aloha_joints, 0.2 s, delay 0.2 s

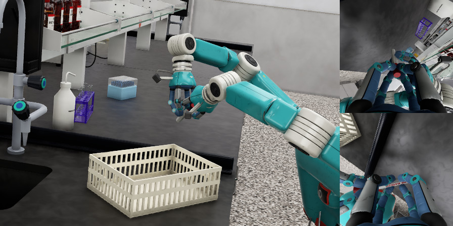R joints 145 65 -107 66 142 -97 158, 560 -241 127, -6 32 -95, -60 -77 -22, 17, tips 0 -13 122, 14 0 123, 0 18 122, -16 0 122. L joints 137 31 -84 67 -43 39 64, 551 -185 159, 16 -85 -50, 99 13 10, 6, tips 0 10 121, 10 0 120, 0 -10 120, -10 0 121. Torso joints 103. Camera 1018 1421 543, -24 -94 -24, -97 21 11
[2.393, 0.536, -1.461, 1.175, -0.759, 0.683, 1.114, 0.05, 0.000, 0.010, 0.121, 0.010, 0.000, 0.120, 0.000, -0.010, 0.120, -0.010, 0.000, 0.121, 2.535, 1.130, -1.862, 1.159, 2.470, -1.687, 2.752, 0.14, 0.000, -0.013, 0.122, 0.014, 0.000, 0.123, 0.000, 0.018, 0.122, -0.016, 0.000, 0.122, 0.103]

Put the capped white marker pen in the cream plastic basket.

[2.397, 0.579, -1.458, 1.222, -0.756, 0.690, 1.121, 0.00, 0.000, -0.016, 0.100, -0.026, 0.001, 0.087, 0.000, 0.026, 0.087, 0.026, 0.000, 0.087, 2.545, 1.119, -1.852, 1.157, 2.485, -1.685, 2.757, 0.02, 0.000, 0.015, 0.100, -0.024, 0.000, 0.086, 0.000, -0.021, 0.088, 0.021, 0.000, 0.089, 0.103]
